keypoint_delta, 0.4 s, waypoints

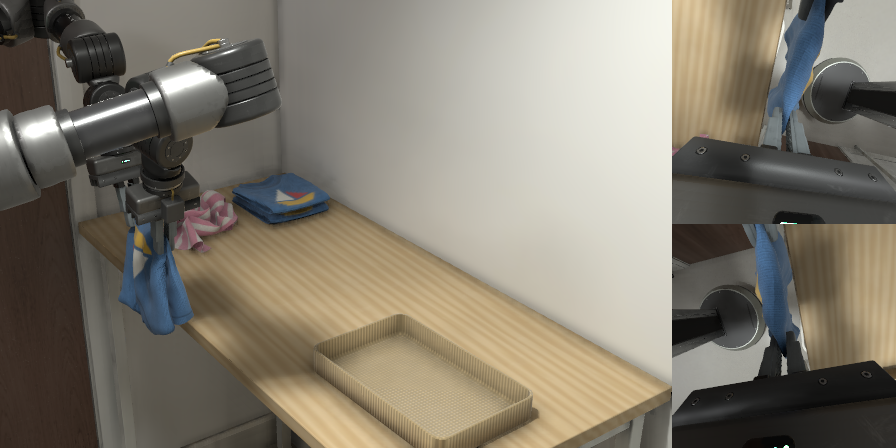R -289 680 1447, -9 97 23, 82 -5 57, 9. L -358 680 1553, 18 97 -17, -82 5 -58, 8. Base. Camera 867, 0 41 91, 100 0 0

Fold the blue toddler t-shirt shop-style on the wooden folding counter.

R509527506491498494483502489 L509526506488498492488502492 B500500500
